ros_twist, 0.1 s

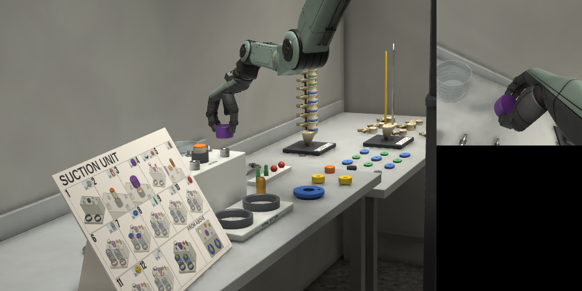R 596 -511 135, 0 0 -100, 89 -45 0, 46, tips 20 24 148, 31 88 150, 8 89 149, -14 51 68. Base. Camera -186 1564 568, 35 -91 -22, -93 -35 -4

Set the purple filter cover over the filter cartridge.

twist: {linear: {x: 0.000, y: 0.000, z: 0.081}, angular: {x: 0.00, y: 0.00, z: 0.00}}
gripper: {position: 0.031}
thumb: {thumb_x: 0.000, thumb_y: 0.000, thumb_z: 0.000}
index: {index_x: 0.000, index_y: 0.000, index_z: 0.000}
middle: {middle_x: 0.000, middle_y: 0.000, middle_z: 0.000}
ring: {ring_x: 0.000, ring_y: 0.000, ring_z: 0.000}
cmd_vel: {linear: {x: 0.000, y: 0.000}, angular: {z: 0.00}}
